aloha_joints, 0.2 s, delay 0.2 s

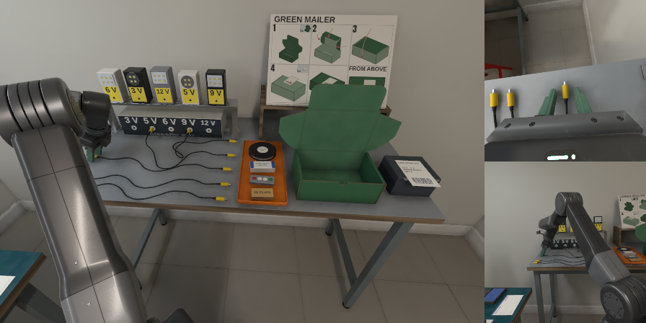R joints 17 54 47 22 65 -59, 752 -192 15, 35 25 -91, 59 -81 0, 34. Torso joints 283. Base. Head -47 39. Camera -109 -64 536, 53 -57 -63, -73 -68 0
[0.290, 0.938, 0.816, 0.378, 1.134, -1.036, 0.31, 0.283, 0.000, 0.000, 0.000, -0.816, 0.676]

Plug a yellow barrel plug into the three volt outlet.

[0.290, 0.938, 0.816, 0.378, 1.134, -1.036, 0.00, 0.283, 0.000, 0.000, 0.000, -0.816, 0.676]
